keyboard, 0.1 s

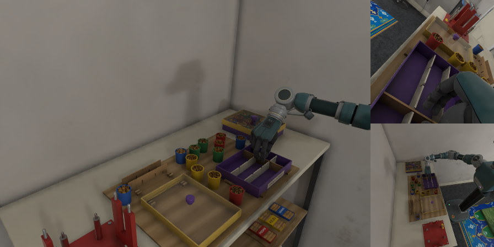R 290 510 809, -6 100 -4, -73 -7 -68, 15, tips 15 32 125, 24 62 126, 6 62 126, -10 40 66, -22 40 59. Base. Camera 1412, 1 43 90, 100 -2 0

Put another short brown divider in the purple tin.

> a10 r15 s2 e2 x2
